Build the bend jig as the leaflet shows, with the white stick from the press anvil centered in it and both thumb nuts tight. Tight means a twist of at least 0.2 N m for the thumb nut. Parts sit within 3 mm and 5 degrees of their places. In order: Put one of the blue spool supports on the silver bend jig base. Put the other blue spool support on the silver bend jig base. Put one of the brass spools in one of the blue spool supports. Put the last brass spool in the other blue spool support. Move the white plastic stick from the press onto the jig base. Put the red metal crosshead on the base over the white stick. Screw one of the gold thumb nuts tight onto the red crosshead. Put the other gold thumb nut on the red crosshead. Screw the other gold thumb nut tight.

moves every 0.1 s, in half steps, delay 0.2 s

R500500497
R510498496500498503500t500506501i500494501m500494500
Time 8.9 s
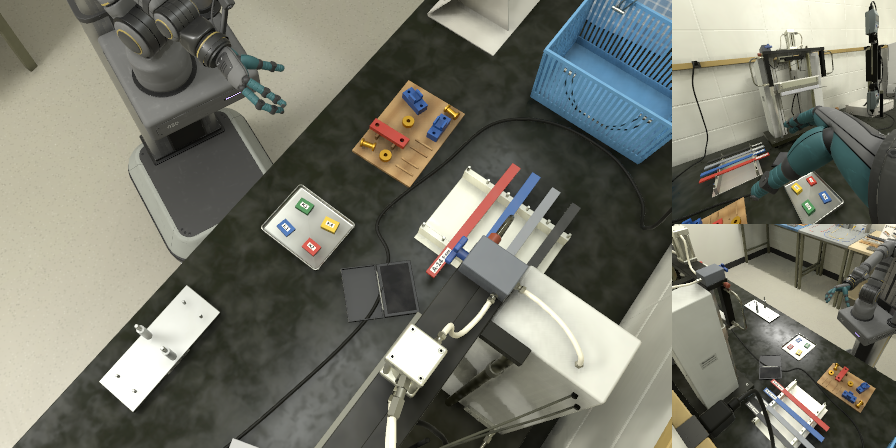C568 R474750412589545493506474404081t513490603i518589604m503590605e371728490

R524496493500496508500t500511501i500489501m500488500
R547492487500490517500t500511501i500488501m500488500
R568488483501486524500t500512500i500489500m500488500
R586486479501484530500t500511500i500489500m500488500
R596484478501482533500t500512500i500489500m500488500
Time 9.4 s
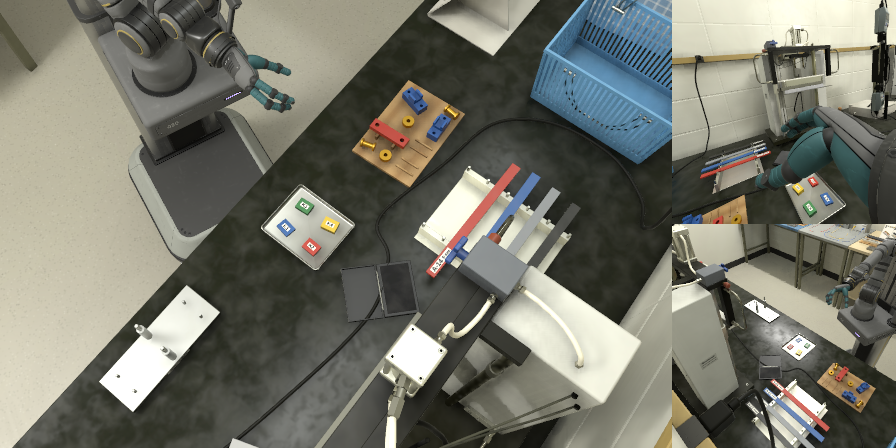C568 R479749411587549496510474404065t513500605i518577606m503578605e373726488

R599484478500482534500t500506500i500497500m500498500
R595484479500482534500t501517498i500490499m500495499
R584486482500484528500t500502500i500498500m500497500
R567490488500486523500t500508499i500492499m500494499
R545492492500490514500t500495500i500502500m500499500
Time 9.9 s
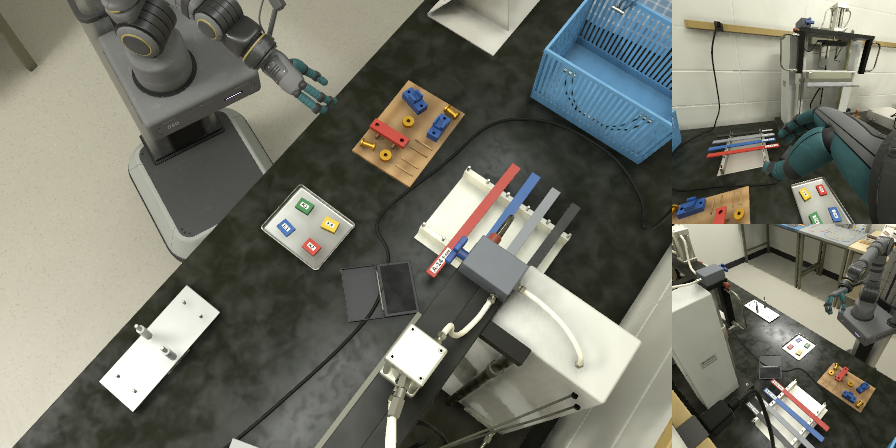C568 R497747407573568507527480406035t513517604i518564605m503567605e387719473

hold
hold
hold
hold
hold
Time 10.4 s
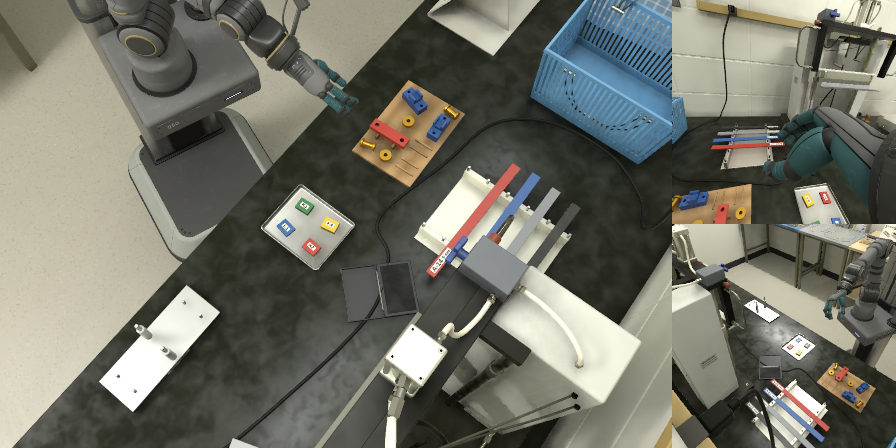C568 R504746406567574511534482408037t513515604i518564605m503564605e397718468

hold
R499500496
R497500494
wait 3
R500498497
B502498505
B508492518
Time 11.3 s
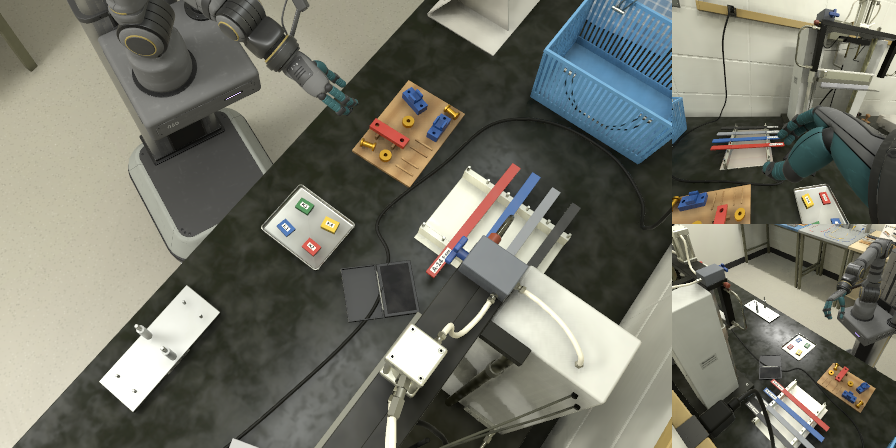C568 R504746406567573510534482408038t513514604i518564605m503564605e397718468

R499500496 B517485534
B525479549
B530475560
B533473567
B533473568
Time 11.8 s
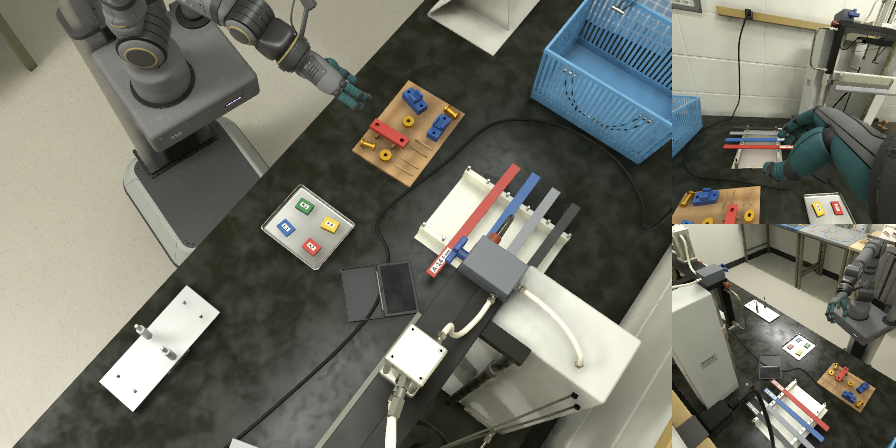C568 R509746408566573517542482411038t513514604i518564605m503564605e397718460

B531474563
B527478553
B520483540
B511490524
hold
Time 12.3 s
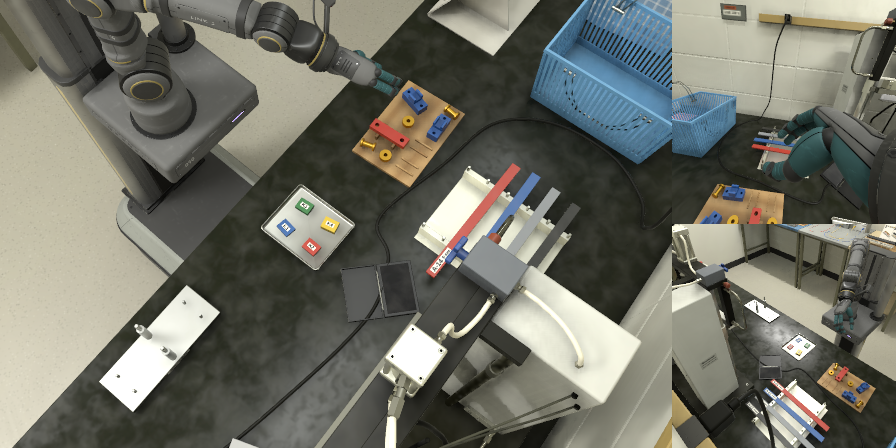C568 R522746415560573532563482424038t513514604i518564605m503564605e400718441

hold
hold
hold
hold
hold
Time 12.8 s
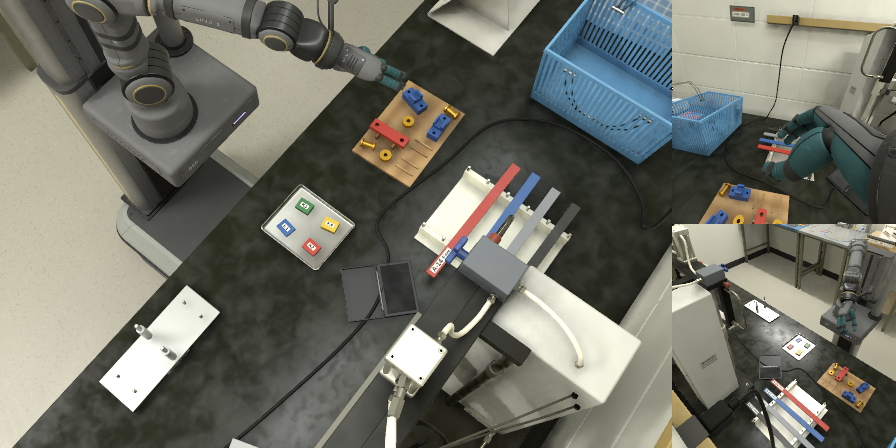C568 R524746417559573534565482426038t513514604i518564605m503564605e401718437

R511518500499498503500
R522538501497496508500
R539566505495492513500
R552586508494490516500
R559600511493488518500
R561610510492488521500
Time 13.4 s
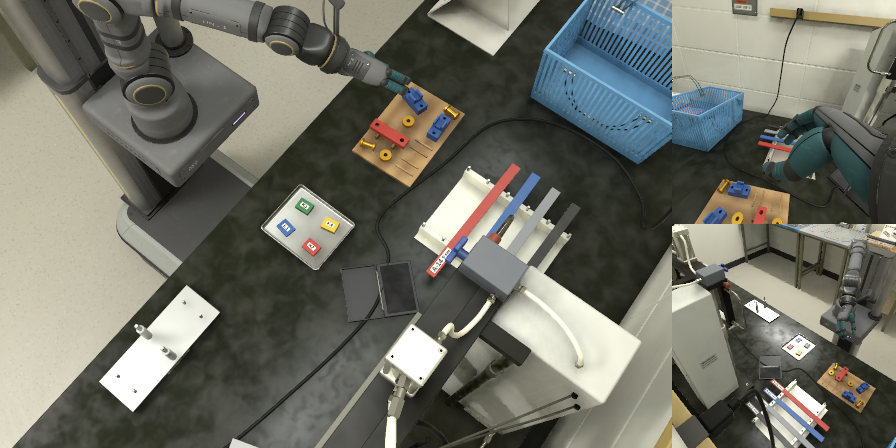C568 R526751417556576534567484427038t513514604i518564605m503564605e405718438

R564612511492488521500
R566614510492488521500
R566616510492488521500
R566616510492488521500
R563612509494488520500
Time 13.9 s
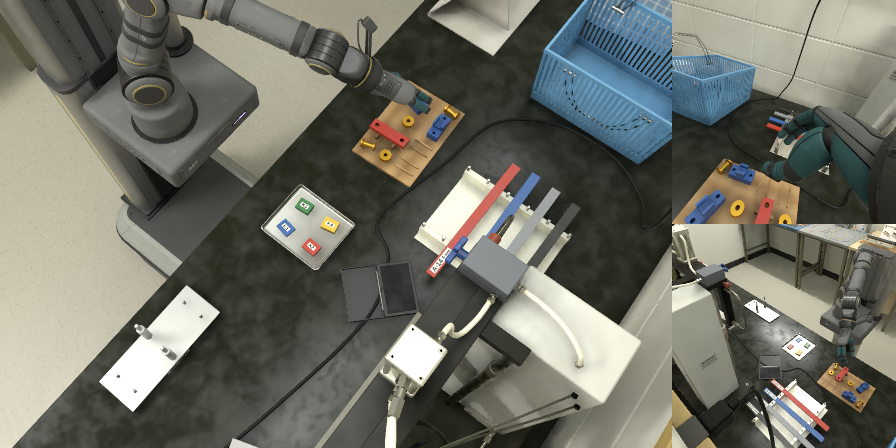C568 R538772420541584534574490434038t513514604i518564605m503564605e424722442

R559606511494488520500
R550588509494490516500
R536568508497492512500
R521542504
R511520500499498503500
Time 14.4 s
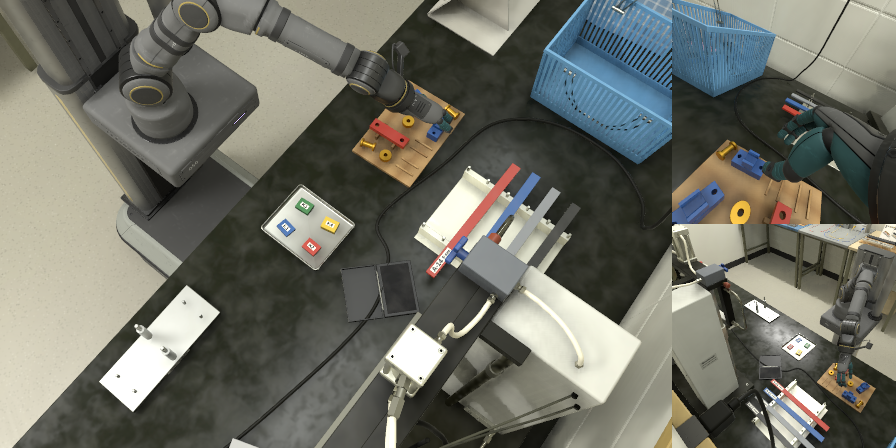C568 R550794422526591532581498441038t513514604i518564605m503564605e443732443

R504506498
hold
hold
hold
hold
hold
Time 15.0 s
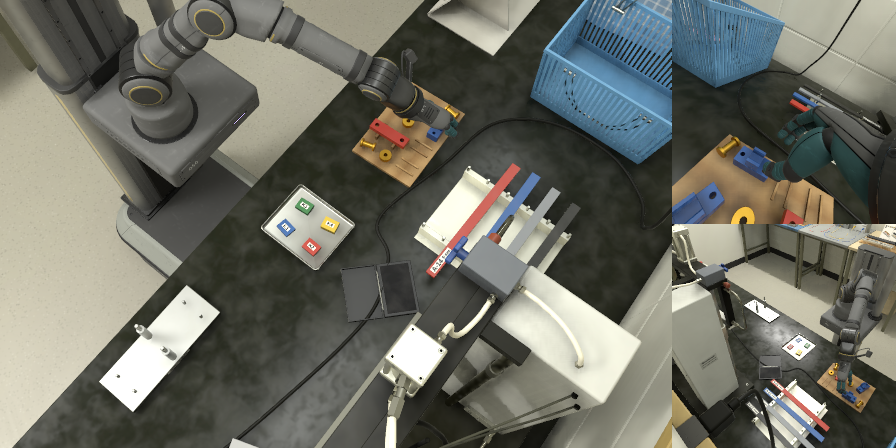C568 R553799423522592532582500442038t513514604i518564605m503564605e447735443

R498498501
hold
hold
R499498498
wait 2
R506510513
R510520528500498500500
R512532532
R509538525
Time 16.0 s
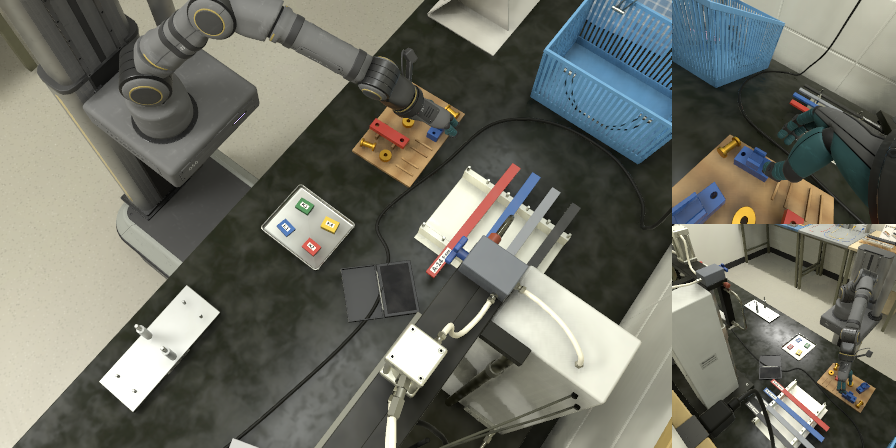C568 R553799423523592532582500442038t513514604i518564605m503564605e447735443

R506540513
R502538505
R500528500
hold
hold
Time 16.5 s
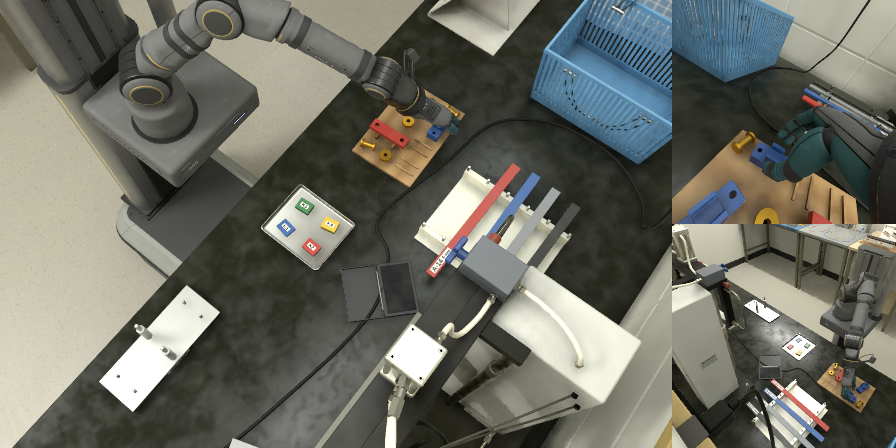C568 R555806428522592532582500443038t513514604i518564605m503564605e450738445

Rt500502500i500497500m500498500
Rt500508500i500492500m500492500
Rt500502500i500499500m500500501
Rt500507500i500496500m500498500
Rt500502500i500496500m500497500
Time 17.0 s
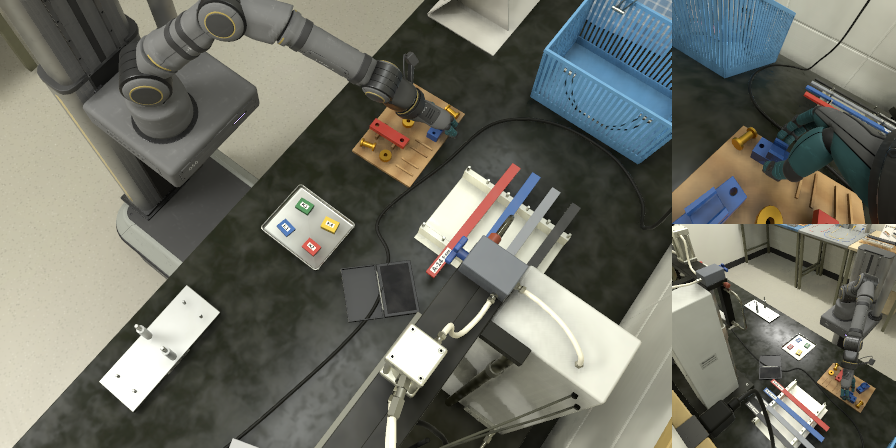C568 R555809428522592532582500443033t513516604i518562605m503562605e451738444

Rt500503500m500495500
Rt500503500i500496500m500495500
hold
Rt500501500m500499500
Rt500507498i500494498m500498499
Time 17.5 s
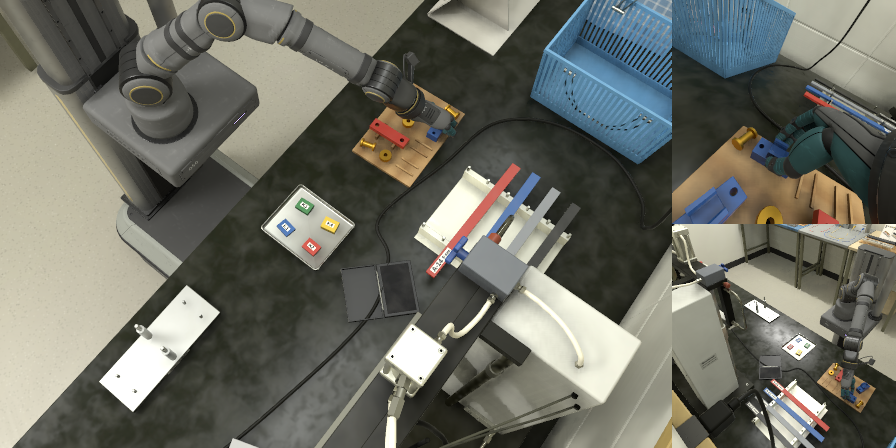C568 R555808428522592532582500443023t513521604i518556605m503557605e451738444

Rt501513496i500490497m500496498
Rt501514496m500495498
Rt501515496i499490497m500494498
hold
hold
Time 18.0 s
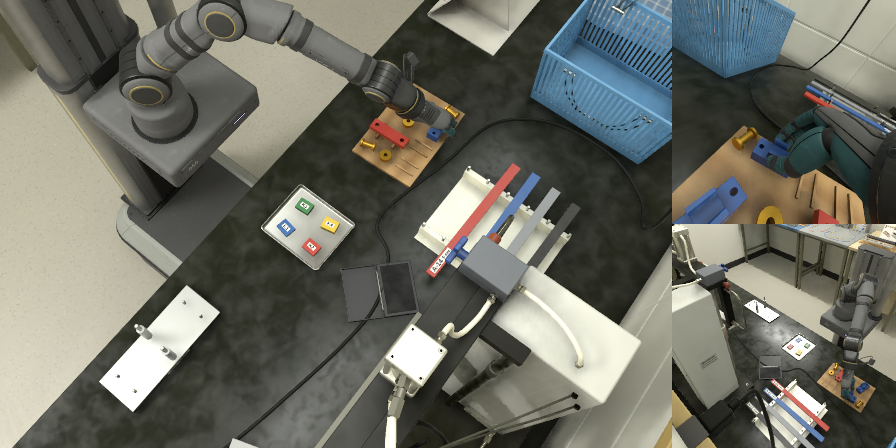C568 R555809428522592532582500443020t513523604i518555605m503555605e451738444

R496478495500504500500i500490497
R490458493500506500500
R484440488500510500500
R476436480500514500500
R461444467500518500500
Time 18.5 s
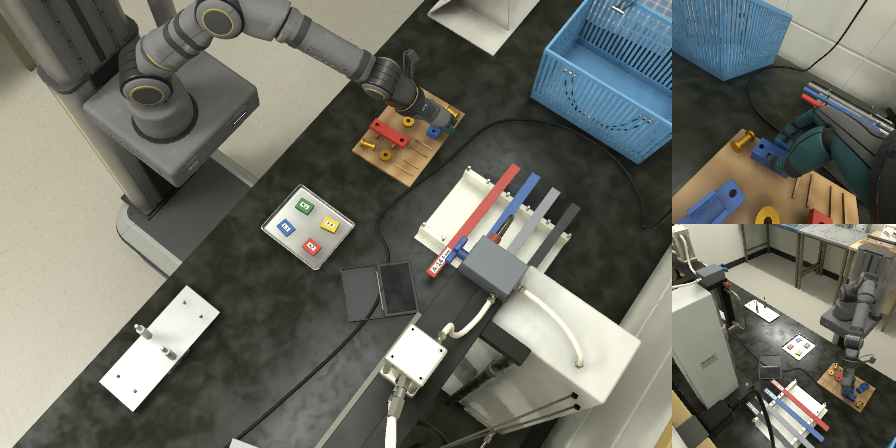C568 R554805427523592531581500441019t513523604i518554605m503555605e450738445

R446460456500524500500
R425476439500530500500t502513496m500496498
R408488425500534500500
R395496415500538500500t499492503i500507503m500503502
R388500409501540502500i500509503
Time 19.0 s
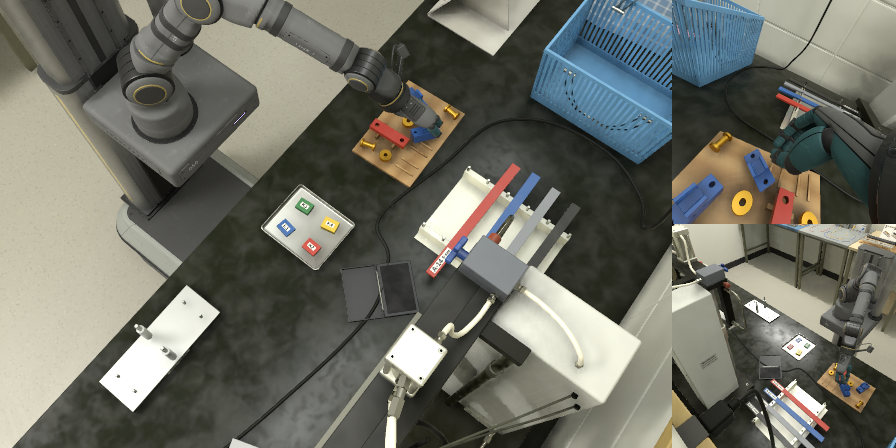C568 R545796420528592528571500430003t514534601i518546603m503551603e442731448

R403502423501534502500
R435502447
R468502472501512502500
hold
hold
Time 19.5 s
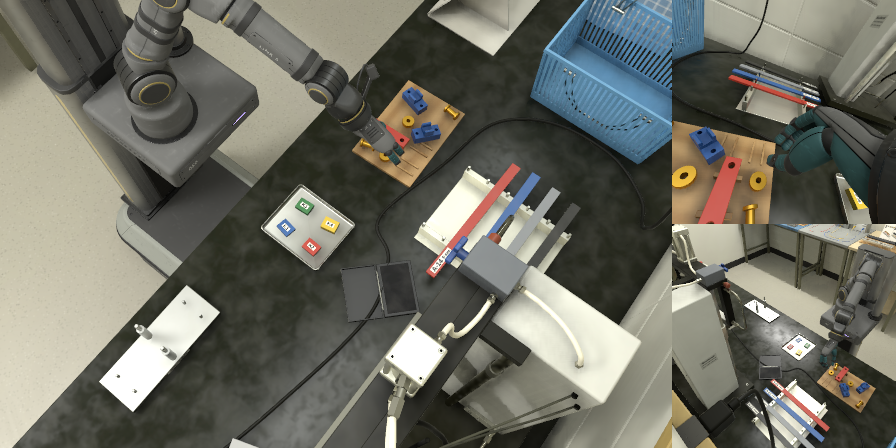C568 R527796406533592522555500416018t513524605i518554605m503554605e431724449

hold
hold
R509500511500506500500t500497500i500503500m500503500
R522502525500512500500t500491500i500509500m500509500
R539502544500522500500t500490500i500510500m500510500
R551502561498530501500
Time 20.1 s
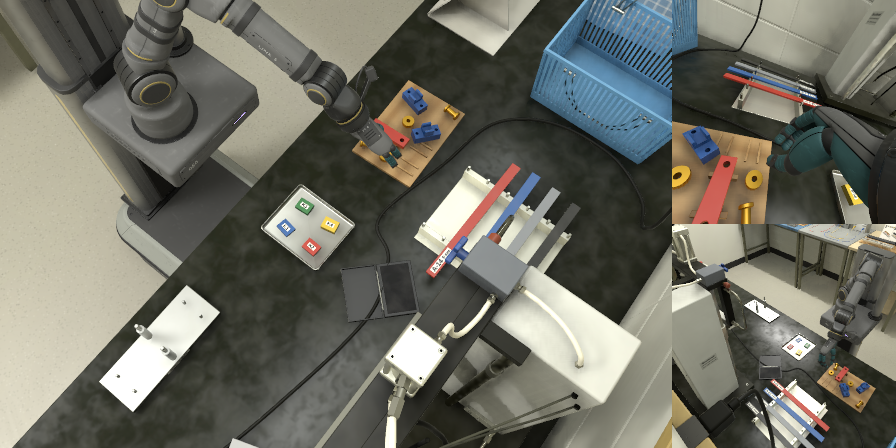C568 R527796405533592521553500415019t513524605i518555605m503555605e430724449

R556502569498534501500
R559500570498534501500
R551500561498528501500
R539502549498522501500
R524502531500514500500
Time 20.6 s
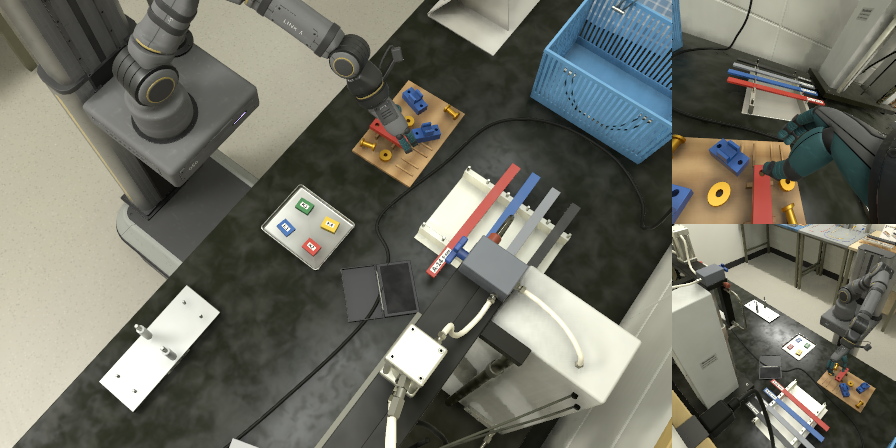C568 R536797416535592514536500407038t513514605i518565605m503565606e439733464

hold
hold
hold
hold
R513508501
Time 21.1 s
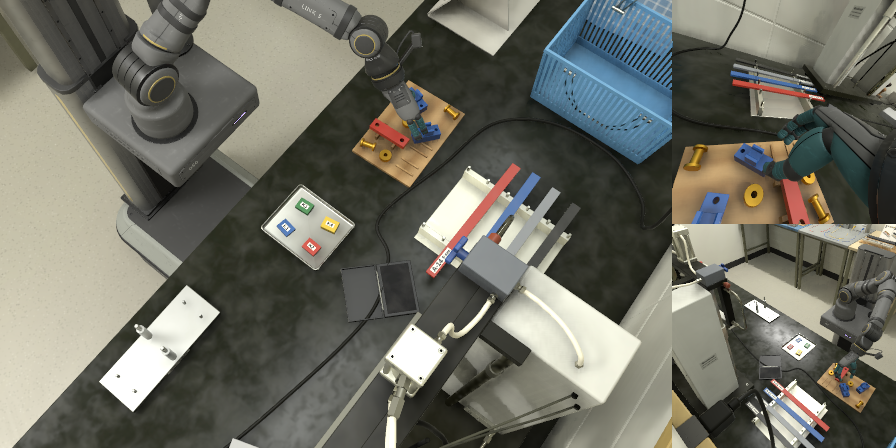C568 R542797422536593510526500404039t513514605i518565605m503565606e443740469

R525518502
R535530504
R535536504
R525538502499500498500
R513538501
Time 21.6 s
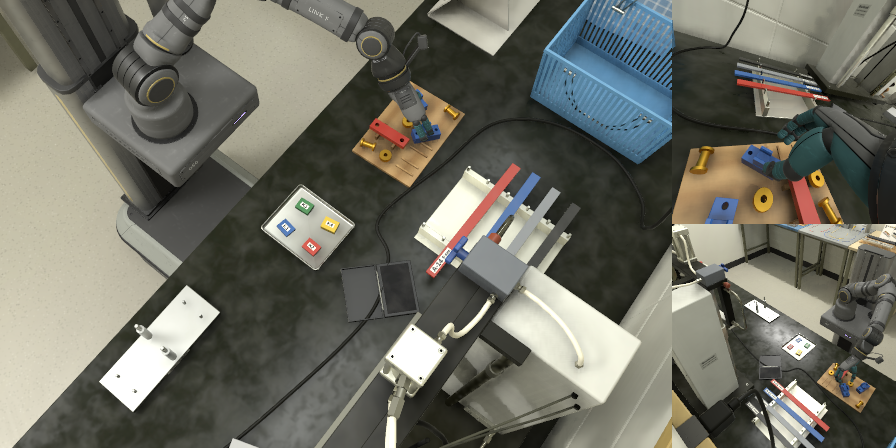C568 R546800423536593510526500404039t513514605i518565605m503565606e446742469

R506536499
R502532499
R499522498
hold
hold
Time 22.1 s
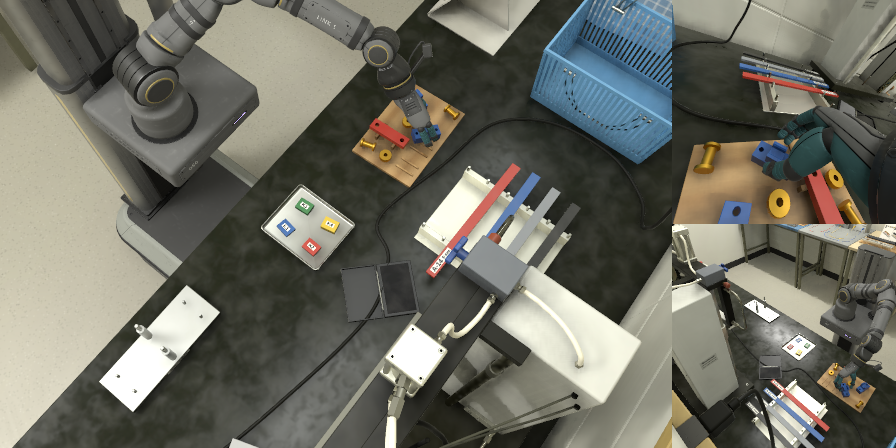C568 R548807424537592510526500403039t513514605i518565605m503565606e450747470

Rt500504500i500497500m500497500
Rt500506500i500491500m500494500
Rt500506500i500495500
Rt500505500i500494500m500494500
Rt500505500i500496500m500494500
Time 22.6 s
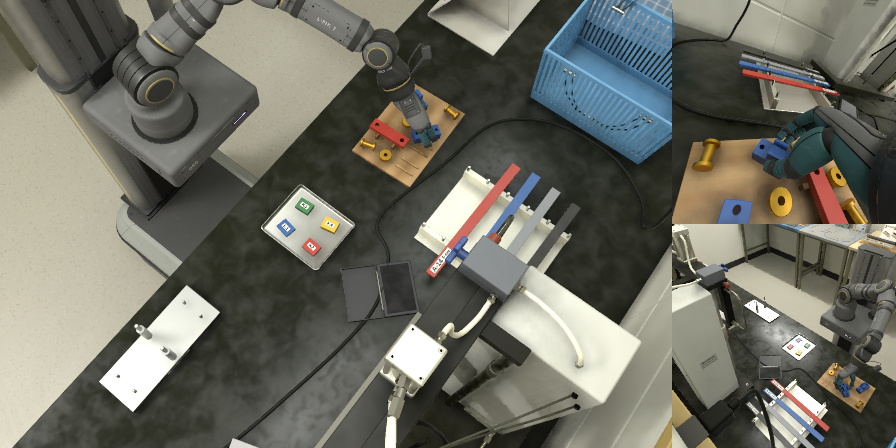C568 R548808424537592510526500404030t513518605i518560605m503561606e450747470

Rt500502500i500498500m500498500
Rt500504499i500498499m500500499
Rt501510497i500495498m500498498
Rt501515495i500491497m500496498
hold
